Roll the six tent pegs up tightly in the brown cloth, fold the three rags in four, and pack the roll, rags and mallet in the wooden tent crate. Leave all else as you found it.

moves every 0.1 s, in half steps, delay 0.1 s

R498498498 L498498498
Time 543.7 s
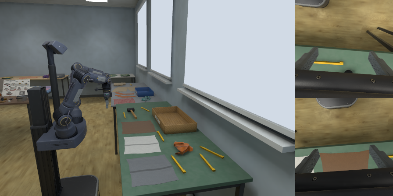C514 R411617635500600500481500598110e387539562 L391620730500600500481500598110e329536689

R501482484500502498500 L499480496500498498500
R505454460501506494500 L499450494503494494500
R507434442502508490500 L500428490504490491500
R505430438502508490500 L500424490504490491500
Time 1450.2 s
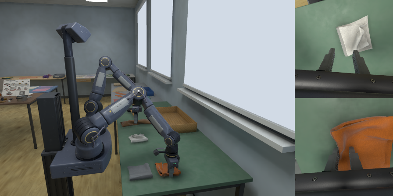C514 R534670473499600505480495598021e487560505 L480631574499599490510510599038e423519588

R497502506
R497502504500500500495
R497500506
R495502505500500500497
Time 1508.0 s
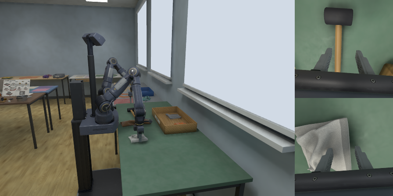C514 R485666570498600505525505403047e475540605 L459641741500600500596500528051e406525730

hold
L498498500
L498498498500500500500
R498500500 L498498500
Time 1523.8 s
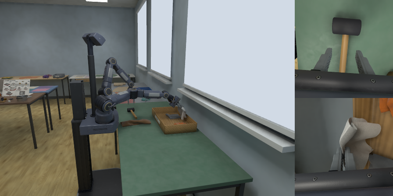C514 R590633678578561516441579487005e466591654 L454643744500600500595500530051e404525730

R502516500
R504516499
R504516499
R504514499
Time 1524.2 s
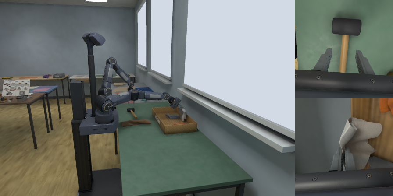C514 R591637678578561516441580487005e468595652 L454643744500600500595500530051e404525730

R502516498
R503516496
R495512495
R487508496
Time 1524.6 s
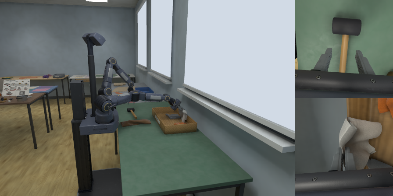C514 R592641678578561516441580487005e470597651 L454643744500600500595500530051e404525730

R482506497500500502500
R483506495
R485508493
R485508493
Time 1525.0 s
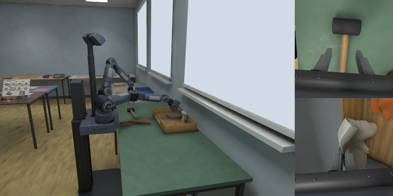C514 R589643678577561516440579487005e467597653 L454643744500600500595500530051e404525730

R483508493500500502500
R483508495
R483510495
R483512493
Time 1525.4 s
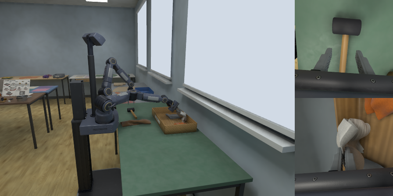C514 R586645677577562516439578487005e464596655 L454643744500600500595500530051e404525730

R483514495500500502500
R483516495
R483516493
R483516493502502502500
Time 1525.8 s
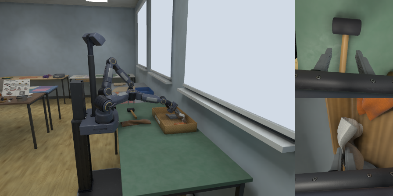C514 R583649677576563515439578486005e462596657 L454643744500600500595500530051e404525730

R483514495
R483514495500500502500
R483514495
R483516495
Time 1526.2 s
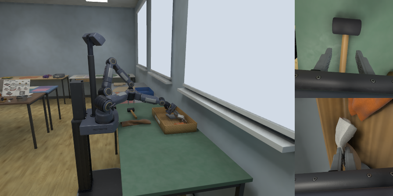C514 R579652676575564515437577487005e459596659 L454643744500600500595500530051e404525730

R483516495
R483516493500500502500
R485514493
R485514495
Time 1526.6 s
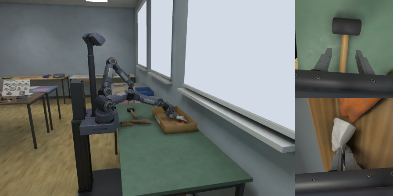C514 R576656675575565515437576486005e457596660 L454643744500600500595500530051e404525730

R485516495
R485516495500500502500
R487512496
R487510496
